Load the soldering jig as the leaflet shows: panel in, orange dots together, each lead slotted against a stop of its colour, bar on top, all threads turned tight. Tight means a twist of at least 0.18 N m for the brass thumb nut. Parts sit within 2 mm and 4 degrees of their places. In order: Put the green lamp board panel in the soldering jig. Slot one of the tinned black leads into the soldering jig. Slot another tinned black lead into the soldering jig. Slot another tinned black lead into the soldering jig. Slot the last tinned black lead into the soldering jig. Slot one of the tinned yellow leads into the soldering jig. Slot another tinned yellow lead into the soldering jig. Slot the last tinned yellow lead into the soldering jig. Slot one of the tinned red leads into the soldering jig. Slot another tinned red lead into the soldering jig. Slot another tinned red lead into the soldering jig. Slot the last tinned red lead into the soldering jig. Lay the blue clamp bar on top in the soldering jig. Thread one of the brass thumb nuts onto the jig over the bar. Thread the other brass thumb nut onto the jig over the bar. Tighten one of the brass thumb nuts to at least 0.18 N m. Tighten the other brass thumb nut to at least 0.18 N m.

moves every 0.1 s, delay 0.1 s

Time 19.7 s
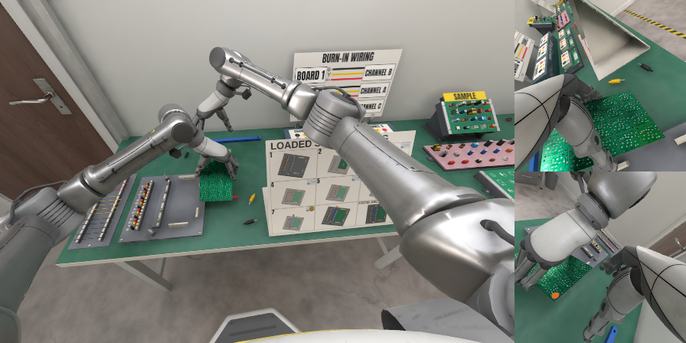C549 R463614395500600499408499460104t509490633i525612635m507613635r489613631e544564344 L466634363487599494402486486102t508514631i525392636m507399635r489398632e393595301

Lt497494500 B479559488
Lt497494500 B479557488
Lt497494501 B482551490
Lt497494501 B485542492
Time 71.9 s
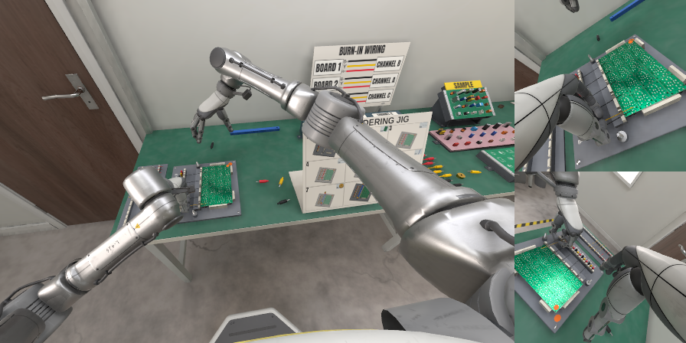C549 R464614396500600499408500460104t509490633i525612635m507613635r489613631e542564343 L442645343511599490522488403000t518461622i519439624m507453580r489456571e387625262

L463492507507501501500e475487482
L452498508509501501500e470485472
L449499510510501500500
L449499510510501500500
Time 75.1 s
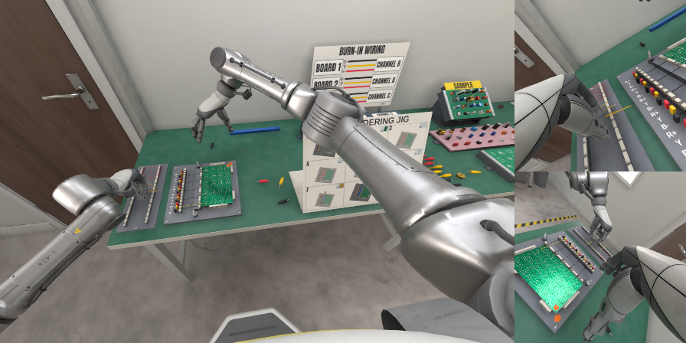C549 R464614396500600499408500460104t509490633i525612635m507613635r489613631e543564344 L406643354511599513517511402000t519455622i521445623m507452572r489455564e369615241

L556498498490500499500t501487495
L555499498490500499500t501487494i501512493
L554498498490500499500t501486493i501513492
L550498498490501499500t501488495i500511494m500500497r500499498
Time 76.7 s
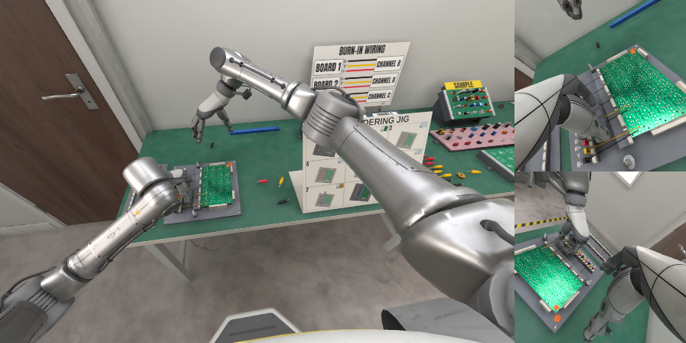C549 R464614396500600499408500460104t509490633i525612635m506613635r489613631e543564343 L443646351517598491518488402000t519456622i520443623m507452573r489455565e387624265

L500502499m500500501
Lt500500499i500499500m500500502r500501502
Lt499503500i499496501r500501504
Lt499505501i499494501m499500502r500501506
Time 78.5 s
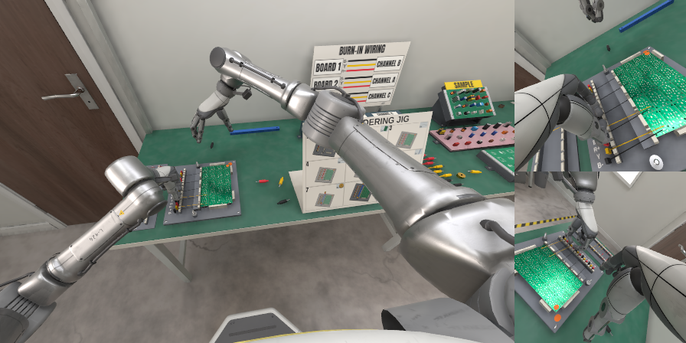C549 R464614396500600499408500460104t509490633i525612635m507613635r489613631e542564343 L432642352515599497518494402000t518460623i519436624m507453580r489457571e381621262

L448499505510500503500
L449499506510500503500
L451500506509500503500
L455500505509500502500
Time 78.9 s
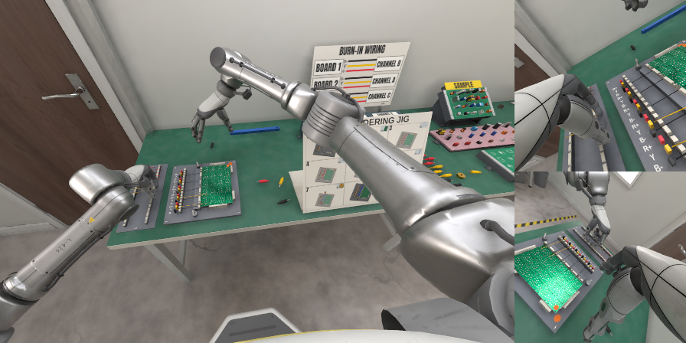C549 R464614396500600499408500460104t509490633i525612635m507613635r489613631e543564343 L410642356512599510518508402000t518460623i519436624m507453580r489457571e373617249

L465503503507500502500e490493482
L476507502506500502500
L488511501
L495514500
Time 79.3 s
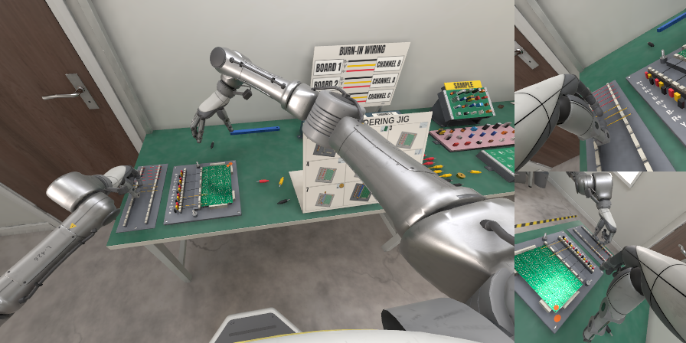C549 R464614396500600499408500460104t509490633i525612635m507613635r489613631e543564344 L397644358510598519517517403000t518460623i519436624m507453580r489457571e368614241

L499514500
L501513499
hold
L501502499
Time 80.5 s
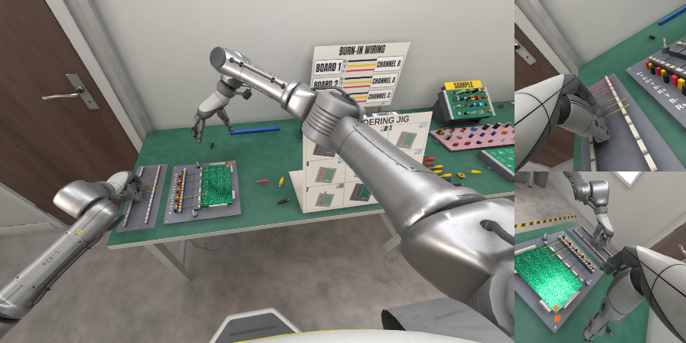C549 R464614396500600499408500460104t509490633i525612635m507613635r489613631e543564344 L396650358510598519517517403000t518456623i520441624m507453580r489457571e370616239

Li500503498m500500498
Lt501494498m500500497r500500498
L501494500r500500498
L502485500
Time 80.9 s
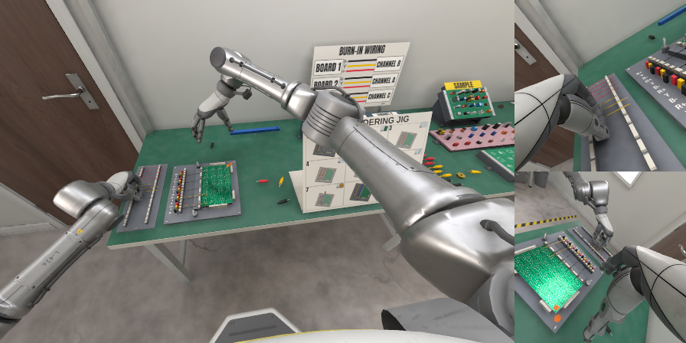C548 R464614396500600499408500460104t509490633i525612635m507613635r489613631e543564344 L396650358510598519517517403000t519454622i519442623m507453577r489457569e370616239

L512480501498500500500t500496498i500503499
L528480502495500499500t500496498
L543486503492500499500t500496498
L551492504491500499500
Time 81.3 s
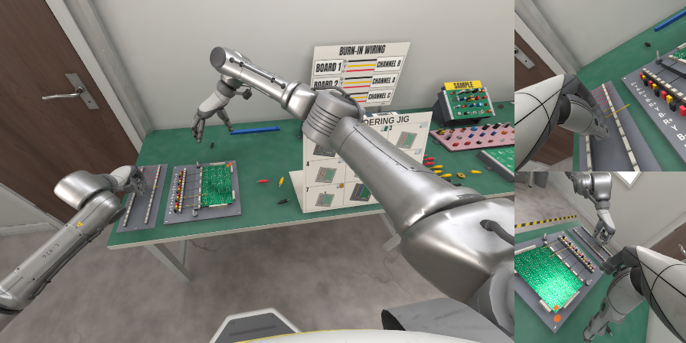C549 R464614396500600499408500460104t509490633i525612635m507613635r489613631e543564344 L403644358511598515518513402000t519453622i519442623m507453577r489457568e370615244

L555497504490500499500i501504498
L555498504490501499500
L554498504490501499500e525503544
L551498503490500499500
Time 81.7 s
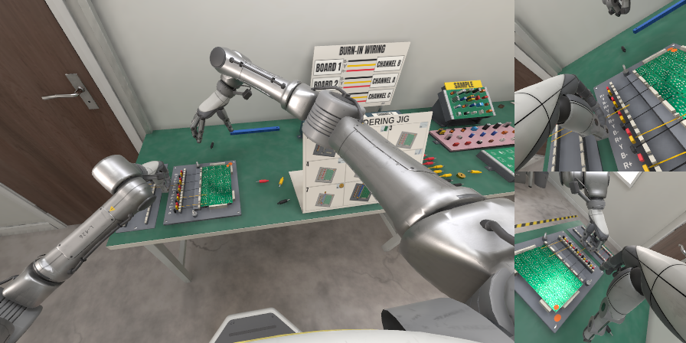C549 R464614396500600499408500460104t509490633i525612635m507613635r489613631e543564343 L427643360512599500518497402000t519454622i520442623m507453577r489457568e380619263

L544498503491500500500t500497499i500502499m500500498r500499499
L533499502494500500500t500498499r500499498
L521499501496500500500i500502499m500500498
Li500502499
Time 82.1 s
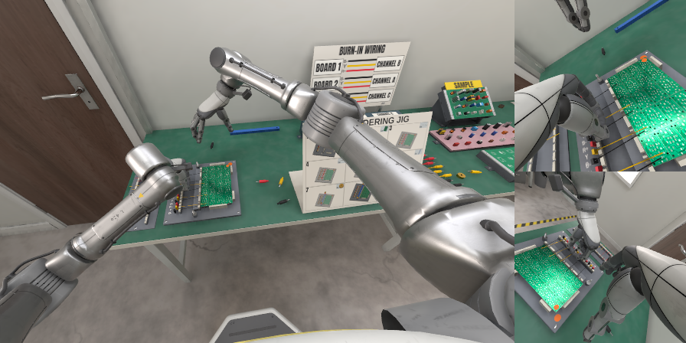C549 R464614396500600499408500460104t509490633i525612635m507613635r489613631e542564343 L441643360512599491518489402000t519454622i519441623m507453575r489456566e387620273

Lm500500499
hold
L501498499r500500499
L501501500501501500500
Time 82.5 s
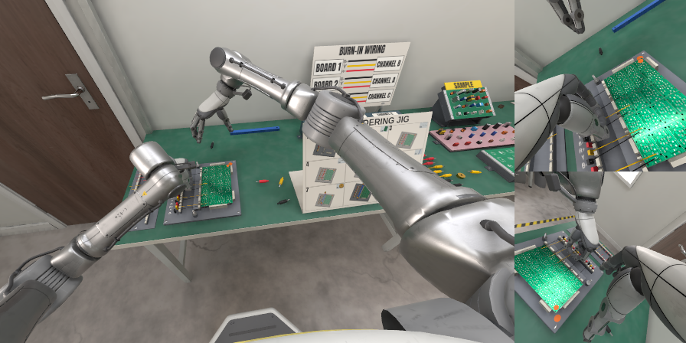C549 R464614396500600499408500460104t509490633i525612635m507613635r489613631e543564343 L442643360512599489518487402000t519454622i519441623m507453574r489456566e389620275

L500506501501503500500i500501499
L500509500
L500508499
L500506499
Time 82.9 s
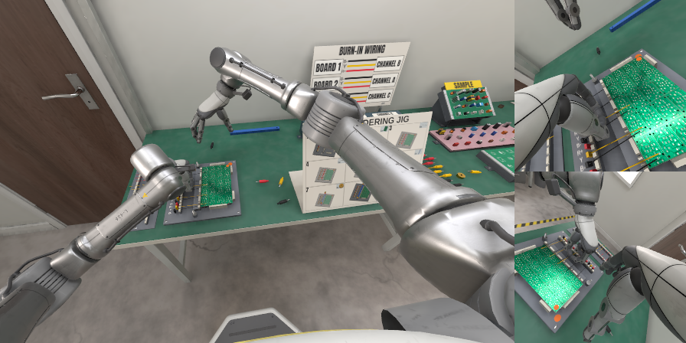C549 R464614396500600499408500460104t509490633i525612635m507613635r489613631e543564343 L442646361512599490515488402000t519454622i519441623m507453574r489456565e389620274

L499503499
Lt500499499r500500501
Lt500502500i500499500m500500502r500500503
Lt499506500i500497500m500501504r500501505
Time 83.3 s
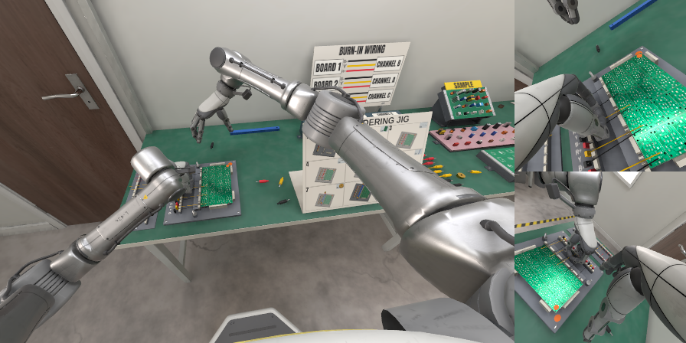C549 R464614396500600499408500460104t509490633i525612635m507613635r489613631e543564343 L441647361512599490515488402000t519455622i519441623m507453574r489456566e389621272

Lt499507500i500496501m500501504r500501505
Lt499505500m500501503
Lm500500502
hold
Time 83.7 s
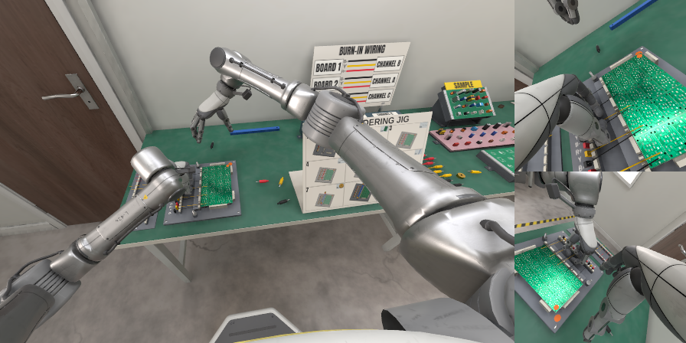C549 R464614396500600499408500460104t509490633i525612635m507613635r489613631e543564343 L441647361512599490515488402000t518461622i519437624m507454579r489457571e389621272

hold
L497490499t500499500
L490482499502500500500
L473485499505500500500
L456494499508500501500
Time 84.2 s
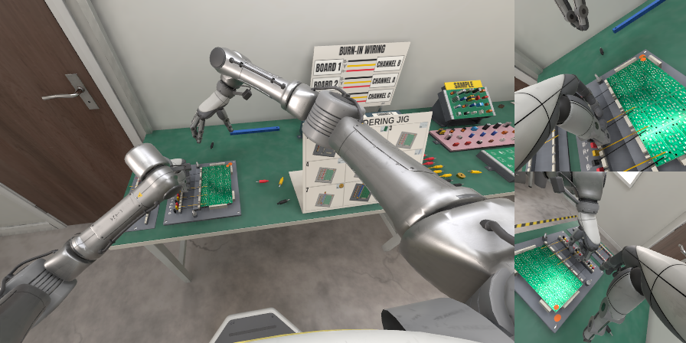C549 R464614396500600499408500460104t509490633i525612635m507613635r489613631e542564343 L436642361512599493515491402000t518461622i519437624m507454580r489457571e385619271

L444499499511499501500
L441499499512499501500e471491461
L441500498511499501500
L444500499511499501500
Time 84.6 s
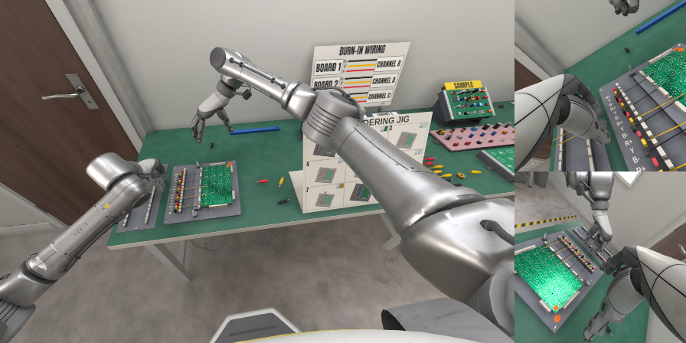C549 R464614396500600499408500460104t509490633i525612635m507613635r489613631e543564343 L416642362511599506516504401000t518461622i519437624m507454580r489457571e376617259

L452502499510499501500
L464505499508499501500
L478510499505499500500
L490514499
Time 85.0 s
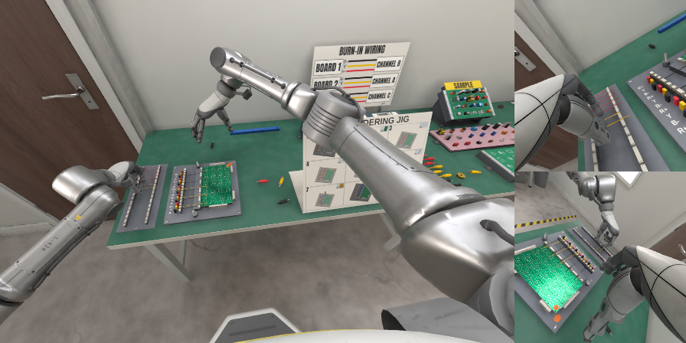C549 R464614396500600499408500460104t509490633i525612635m507613635r489613631e543564344 L396645362510598519517517403000t518461622i519437624m507454580r489457571e369614244

L497515499
L501514499
L501509499
hold
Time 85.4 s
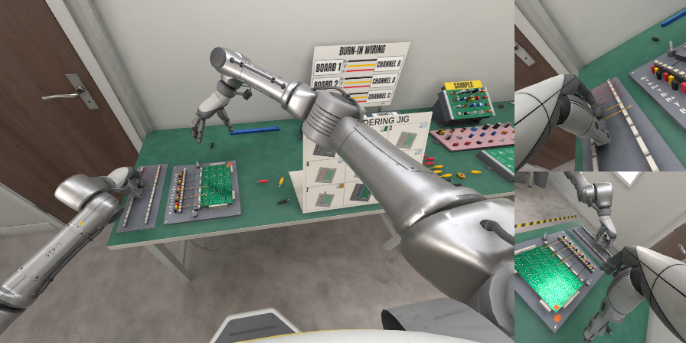C549 R464614396500600499408500460104t509490633i525612635m507613635r489613631e543564343 L395650362511598519517517403000t518461622i519438623m507454580r489457571e371616243

L501501499
Lt500499500i499500500
Lt501496500i500503500
Li500502501
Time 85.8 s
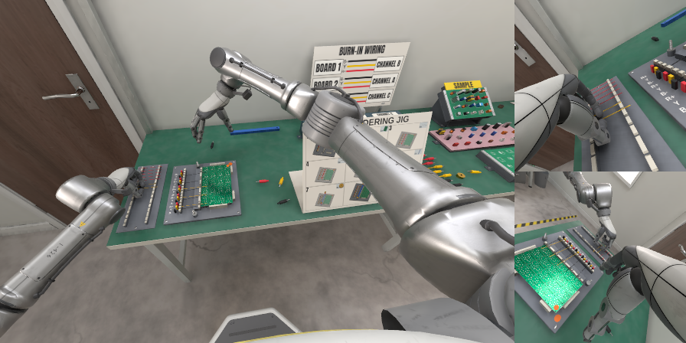C549 R464614396500600499408500460104t509490633i525612635m506613635r489613631e543564344 L395650362511597520517518403000t518459622i519439623m507454580r489457571e371617243

Lt501496500i500502501
Lt501496501i500502501
Lt500501500i500503500
Lt501496498i501503498r500500499
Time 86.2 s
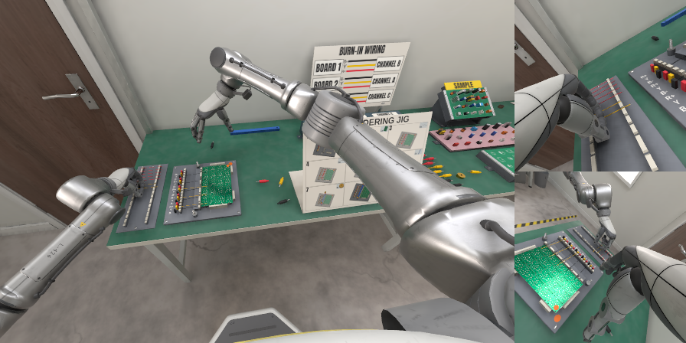C549 R464614396500600499408500460104t509490633i525612635m507613635r489613631e543564344 L395651362510598520517518403000t519456623i519441624m507454580r489457571e371617243

Lm500499499r500500498
Lt501494498i500504498m500499498
L501497500i500504499m500500497r500499498
L502489500
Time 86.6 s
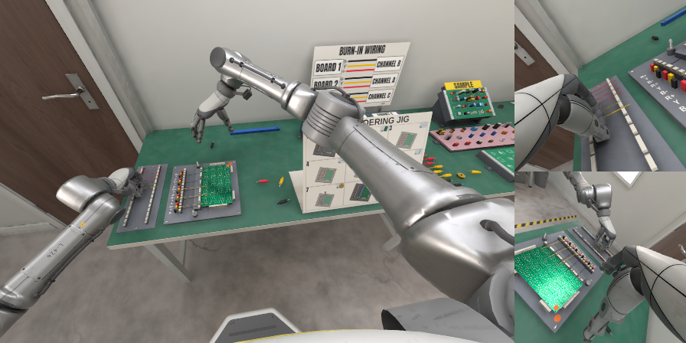C549 R464614396500600499408500460104t509490633i525612635m507613635r489613631e543564344 L395650362510598519517517403000t519455622i520443623m507453577r489456569e371617243

L506481501
L520480503497500500500t500497499
L535484506493500500500t500497499
L548490509491500499500t500497499
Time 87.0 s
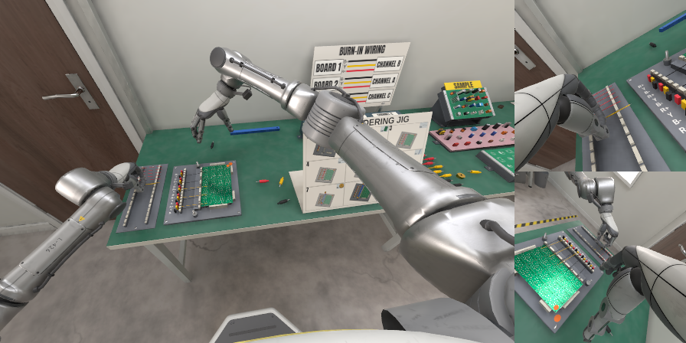C549 R464614396500600499408500460104t509490633i525612635m507613635r489613631e543564344 L400645363511598517518515403000t519454622i520444623m507453576r489456568e371615246

L552495510490500499500t500497499
L555497510489500499500e523503546
L554498509490500499500e525501546
L552498509490500499500
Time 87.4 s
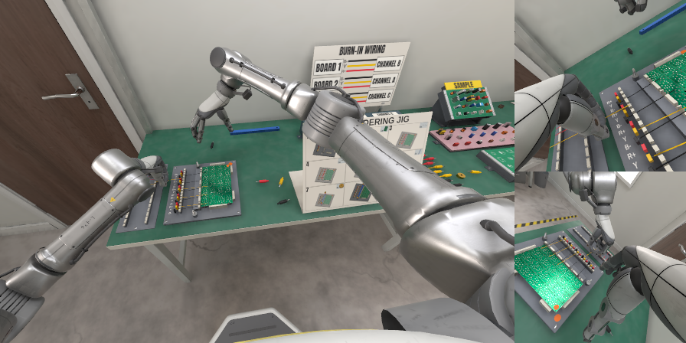C549 R464614396500600499408500460104t509490633i525612635m507613635r489613631e543564343 L421643367512599503518501402000t519453622i520444623m507453576r489456568e378617262

L547498508491501499500
L538498506493501500500
L527499504495500500500
L514499502
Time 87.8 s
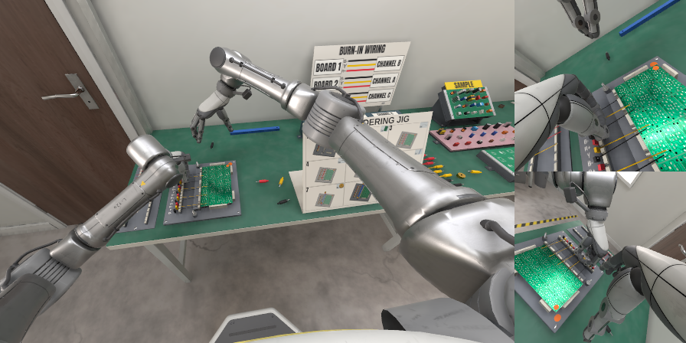C549 R464614396500600499408500460104t509490633i525612635m507613635r489613631e542564343 L438643369512599491517489402000t519453622i520444623m507453576r489456568e388617277

L505498500
hold
hold
L500504500500501501500
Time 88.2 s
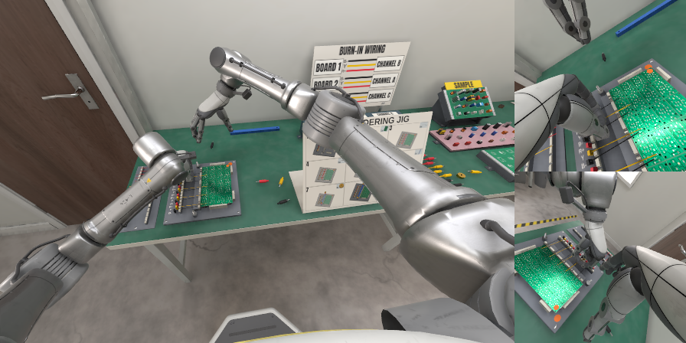C549 R464614396500600499408500460104t509490633i525612635m507613635r489613631e543564343 L441643370513599490518488402000t519453622i520444623m507453576r489456568e391617280

L500509500500501502500
L500510500
L500507499
L499504499
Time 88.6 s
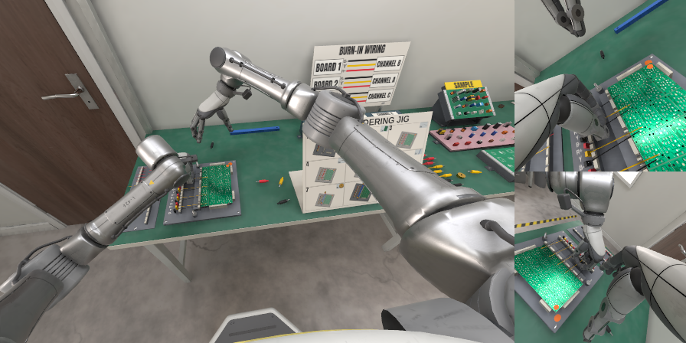C549 R464614396500600499408500460104t509490633i525612635m506613635r489613631e543564343 L440646370511599490517488402000t519453622i520444623m507453576r489456568e391618279

L499502499t500498500
L499501499t500499500i500501500
Lt500501500i500499500
hold
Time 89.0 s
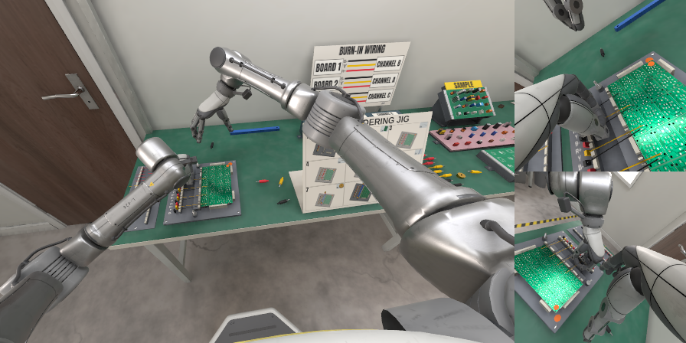C549 R464614396500600499408500460104t509490633i525612635m507613635r489613631e543564343 L439647370511599490517488402000t519453622i520444623m507453576r489456568e391618279

Lt500502500i500498500
hold
Lt499505500i499496500m500500502r500500501
Lr500501502
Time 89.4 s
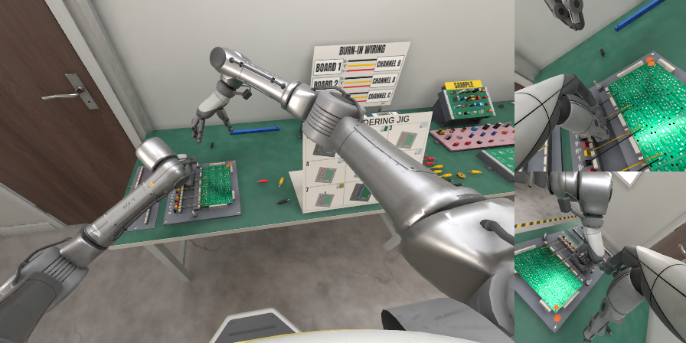C549 R464614396500600499408500460104t509490633i525612635m507613635r489613631e543564343 L439647370511599490517488402000t519456622i520442623m507453576r489456568e391619279

Lt499504500m500500502
hold
Lm499500501r500500501
Lm499500501
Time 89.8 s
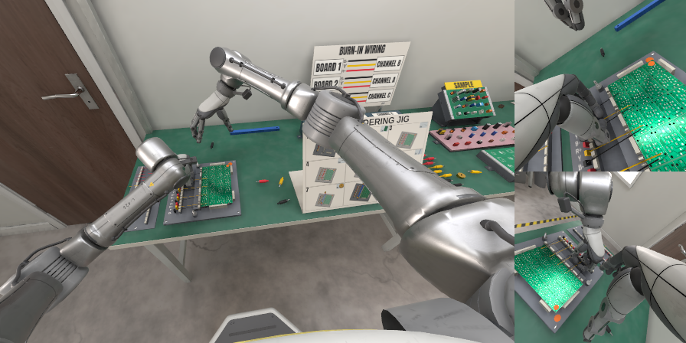C549 R464614396500600499408500460104t509490633i525612635m507613635r489613631e543564343 L439647370511599490517488402000t518460622i519439623m507453579r489457570e391618279

hold
Lm500500501
hold
L501497499
L499490499
L494483498501500500500
L479485497504500500500
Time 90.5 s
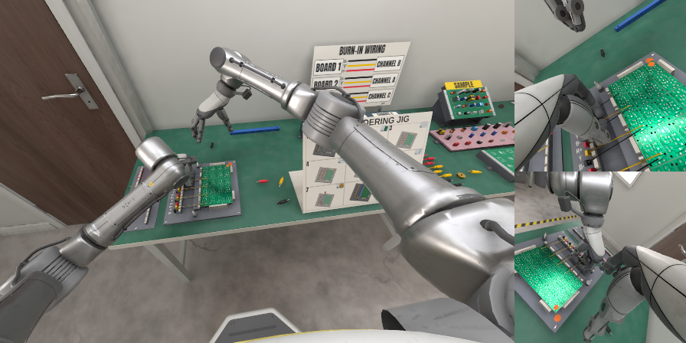C549 R464614396500600499408500460104t509490633i525612635m507613635r489613631e543564343 L439646370511599490517488402000t518460622i519438623m507453580r489456571e391618279

L463492494507500500500
L452498493509500501500
L448499493509500501500
L447500493509500501500e472493464
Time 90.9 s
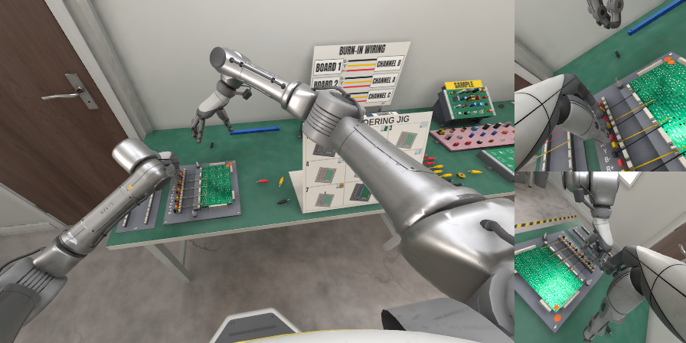C549 R464614396500600499408500460104t509490633i525612635m507613635r489613631e543564343 L426642369511599498517496402000t518460622i519438623m507453580r489456571e382617270

L448499493510500500500e475492463
L450499493510499500500e479493465
L453500494509499501500
L463504495507500501500
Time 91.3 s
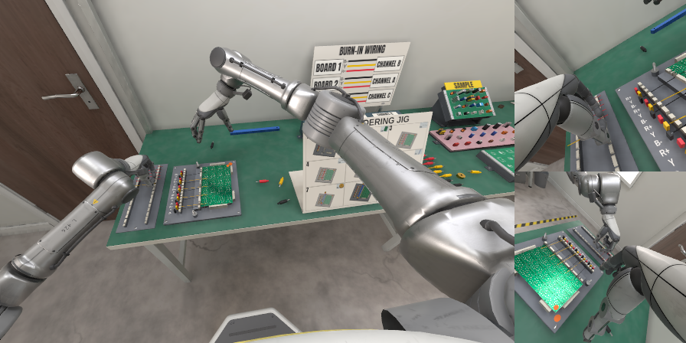C549 R464614396500600499408500460104t509490633i525612635m507613635r489613631e543564343 L402642367510599513517511402000t518460622i519438623m507453580r489456571e370613252

L475507496506500500500
L486510498
L494513498
L499514499
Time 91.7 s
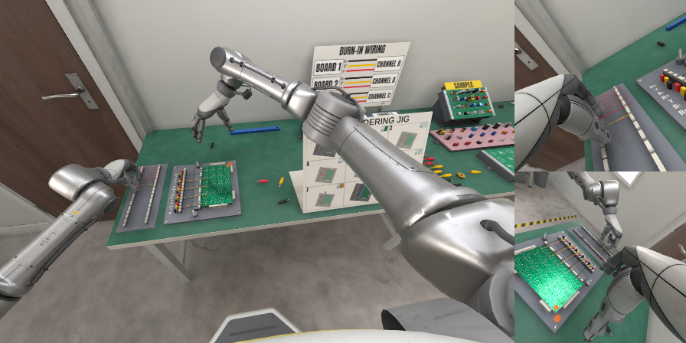C549 R464614396500600499408500460104t509490633i525612635m507613635r489613631e543564344 L393645366511598519517517403000t518460622i519438623m507453580r489456571e369613247

L501513499
L501508499
hold
Lt500501501
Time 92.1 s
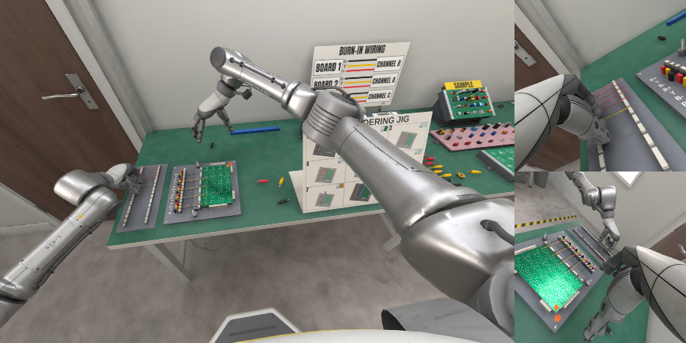C549 R464614396500600499408500460104t509490633i525612635m507613635r489613631e543564344 L392650366510598519517517403000t518459622i519438623m507453580r489456571e370615246

L500502499t500500501i500501500
Lt500497501i500504501
Lt501496500
Lt500501500i501505500
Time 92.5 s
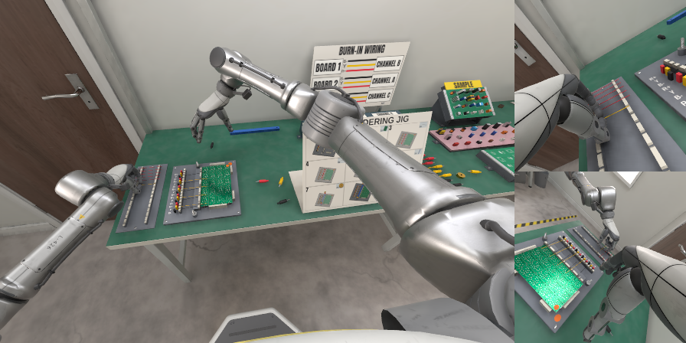C549 R464614396500600499408500460104t509490633i525612635m507613635r489613631e542564343 L392650366510598519518517403000t518457622i519439624m507453580r489456571e370615246

Lt500497499i501503498
Lt501488495i502512492m500500498r500500498
Lt502478489i504520486m500500496r500500497
Lt503476487i505521486r500500497
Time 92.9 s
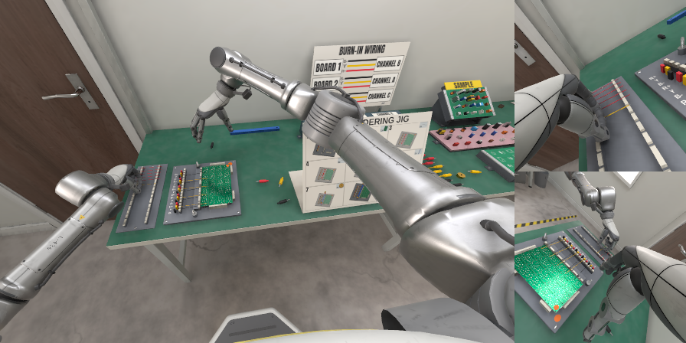C549 R464614396500600499408500460104t509490633i525612635m506613635r489613631e542564344 L392650366510598519518517403000t519454621i520445622m507454579r489456570e370615246

Lt502481491i504516490m500500497r500500497
L501499500t502484493i503513493m500500497r500500497
L501491500t501487495i502510495m500500497r500500497
L505482501t500491497i501506497m500500497r500499498
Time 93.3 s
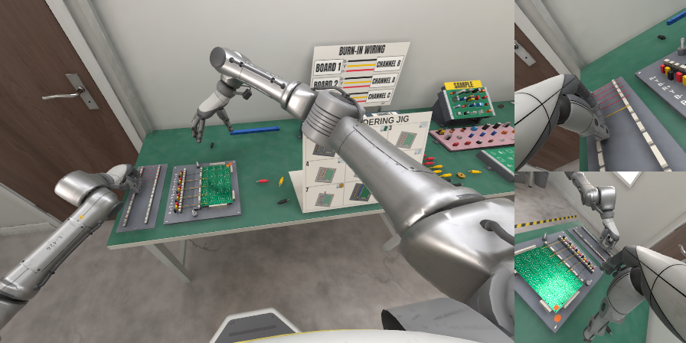C549 R464614396500600499408500460104t509490633i525612635m507613635r489613631e542564344 L392650366510598519518517403000t519454621i520446621m507453575r489456566e370615246

L521479506497500500500t500495498i500503498m500499499
L539483511493500500500t500496499i500502500m500499501r500499501
L551490515490500500500i500503499m500500502
L555495516490500499500t501494498i501505498
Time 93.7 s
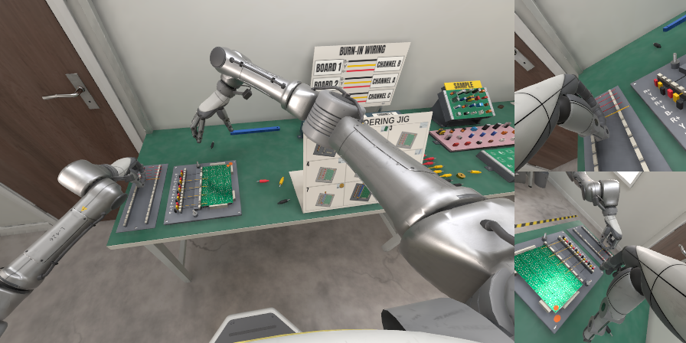C548 R464614396500600499408500460104t509490633i525612635m507613635r489613631e543564344 L400644368510598515518513402000t519454622i520444623m507453573r489455565e372614253

L556498516490500499500t501493497i502507497
L555498515490500499500t501492496i502508496
L554497515491501499500t501491496e530497546
L551498514491501499500t501490496i501509495
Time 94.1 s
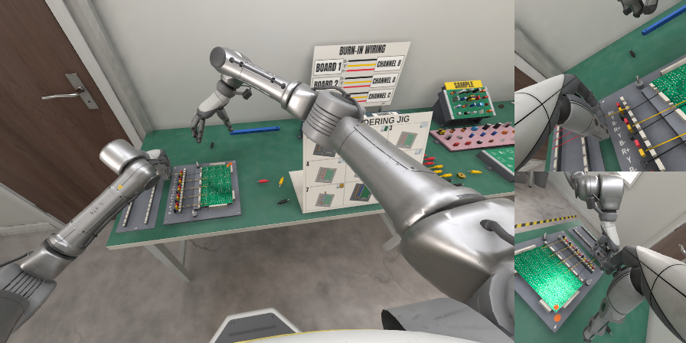C549 R464614396500600499408500460104t509490633i525612635m507613635r489613631e543564343 L424643375512599499518497402000t519454622i521443624m507453574r489455566e385615276

L540498511493500499500t501492497i500507496m500499497r500500498
L528498507495500500500t500498499i499502499m500500497r500499497
L515499503i500501499m500500498r500500498
L506499500m500500501r500500501
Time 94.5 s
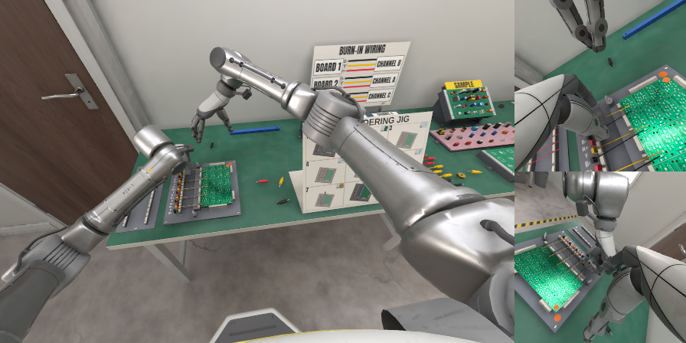C549 R464614396500600499408500460104t509490633i525612635m507613635r489613631e542564343 L438643378513599490518488402000t519455623i519443624m507452572r489455564e392615285

hold
Lt500498499
hold
L500500499500499499500
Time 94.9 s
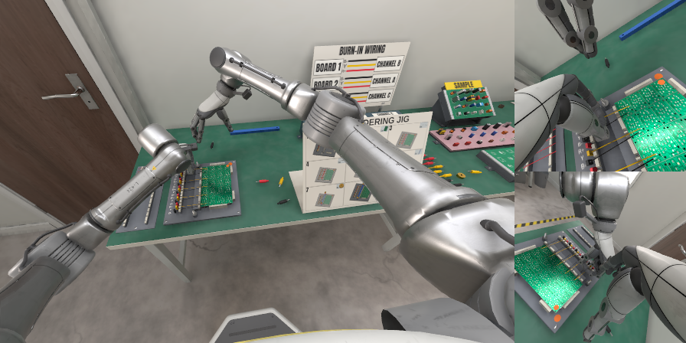C549 R464614396500600499408500460104t509490633i525612635m507613635r489613631e543564343 L439643379512599490517488402000t519455622i520442624m507452573r489455565e393615286

L500503498500497498500r500501501
L499507497500495497500
L500509497500496497500m500500501
L500507498
